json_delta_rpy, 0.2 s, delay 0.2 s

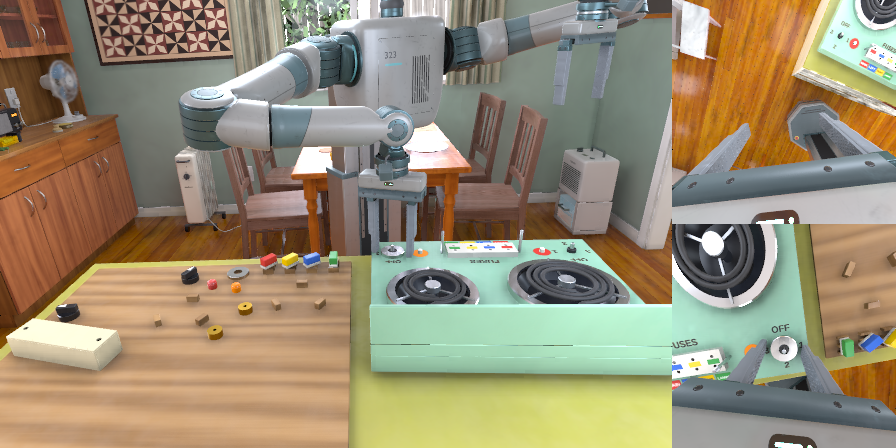R 462 -276 75, 0 0 -100, -77 -64 0, 64. L 459 262 329, 0 0 -100, 0 -100 0, 128. Base. Camera 1165 -752 507, -82 40 -40, 46 89 -5

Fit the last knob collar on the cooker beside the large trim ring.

{"right": {"position": {"x": -5.3, "y": -10.8, "z": 15.2}}}
